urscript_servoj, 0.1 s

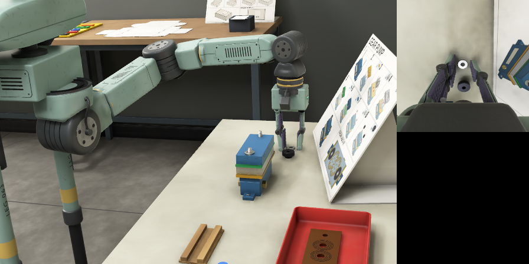R joints -77 103 83 91 77 96 75, 690 275 878, 0 0 -100, 100 0 0, 31. Torso joints 574. Base. Camera 920 -1076 1406, -31 89 -34, 95 31 -7
servoj([-1.3499, 1.7937, 1.4519, 1.5861, 1.3445, 1.6834, 1.3096])
rq_move(189)
set_torso([0.574])
set_base([0.000, 0.000, 0.0000])

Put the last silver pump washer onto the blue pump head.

servoj([-1.3505, 1.7932, 1.4533, 1.5876, 1.3451, 1.6813, 1.3015])
rq_move(230)
